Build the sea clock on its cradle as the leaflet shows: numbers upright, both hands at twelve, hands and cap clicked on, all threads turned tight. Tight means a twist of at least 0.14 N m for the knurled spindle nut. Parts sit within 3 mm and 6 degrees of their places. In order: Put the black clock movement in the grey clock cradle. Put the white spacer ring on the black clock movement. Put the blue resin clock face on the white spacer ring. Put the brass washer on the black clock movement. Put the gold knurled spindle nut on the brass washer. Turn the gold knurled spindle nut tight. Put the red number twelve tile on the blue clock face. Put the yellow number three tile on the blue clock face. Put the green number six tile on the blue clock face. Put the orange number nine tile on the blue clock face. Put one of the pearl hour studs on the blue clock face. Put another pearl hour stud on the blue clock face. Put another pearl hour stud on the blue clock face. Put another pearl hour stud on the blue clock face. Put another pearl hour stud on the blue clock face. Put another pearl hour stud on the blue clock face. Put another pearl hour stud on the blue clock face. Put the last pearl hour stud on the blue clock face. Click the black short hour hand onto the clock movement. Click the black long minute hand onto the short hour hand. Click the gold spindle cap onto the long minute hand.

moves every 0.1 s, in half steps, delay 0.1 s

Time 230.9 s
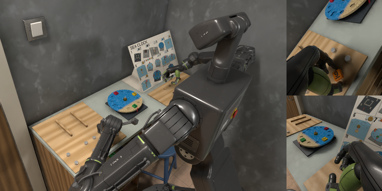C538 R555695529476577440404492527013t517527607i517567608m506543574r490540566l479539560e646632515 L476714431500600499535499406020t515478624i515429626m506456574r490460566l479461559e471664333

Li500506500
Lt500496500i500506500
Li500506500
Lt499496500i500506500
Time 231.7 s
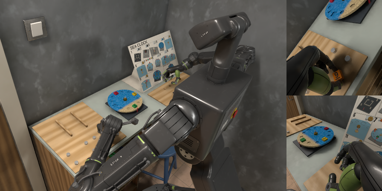C538 R555695529476577440404492527013t517527607i517567608m506543574r490540566l479539560e646632515 L476714431500600500535500406010t515473625i515439626m506456574r490460566l479461559e471664333

L500488497m500500497r500500497l501499497
L501470498t501486496i502512496m500500497r500500497l501499497
L500452510500496500500m500500497
L500442528500490500500m500500497r500500497l500500498
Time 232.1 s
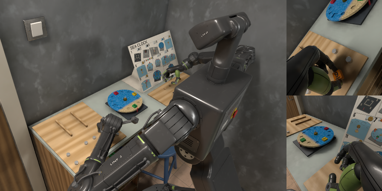C538 R555695529476577440404492527013t517527607i517567608m506543574r490540566l479539560e646632515 L476711431500600500535500406008t515471624i516440625m506456570r490460562l479460555e470663333

L501450552500484500500
L500472575500480500500t501487497m500500497r500499497l500500498
L500488591500476500500
L502492595500476500500m500500497l500499498
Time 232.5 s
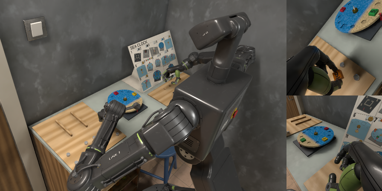C538 R555695529476577440404492527013t517527607i517567608m506543574r490540566l479539560e646632515 L476701442500600500545500411009t515471624i516440625m506456567r490460559l479460553e467669347

L502494595500476500500m500500497r499499499
L502494592500476500500
L502494592500478503500
L502492592500478503500t502486496m500499499r500499499l500499500
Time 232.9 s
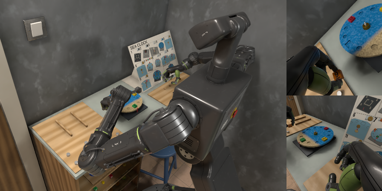C538 R555695529477577440404492527013t517527607i517567608m506543574r490540566l479539560e646632515 L477700464501600499560498420009t515471624i516440625m506456563r490459557l478459551e470676374

L501496587502480501500
L502502577502484501500
L501514555502488501500e518492554
L499524530
